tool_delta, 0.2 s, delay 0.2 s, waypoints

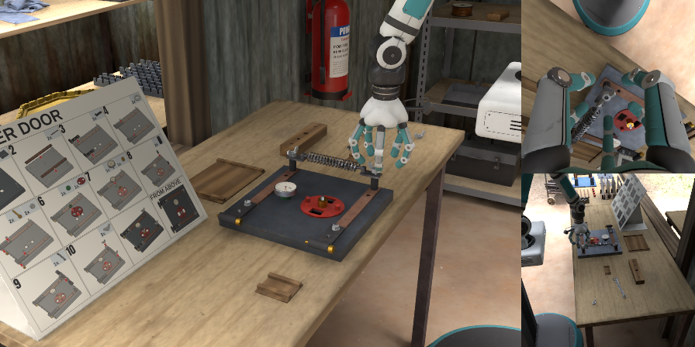R 262 590 1264, 0 100 0, -79 0 -61, 72, tips 0 -44 146, 42 -12 147, 25 34 146, -26 36 146, -42 -12 146. Base. Camera 704, -1 44 90, 100 3 0

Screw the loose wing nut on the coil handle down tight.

R533513488500500565499t500501500i499498500m500500500r500499500l500499500
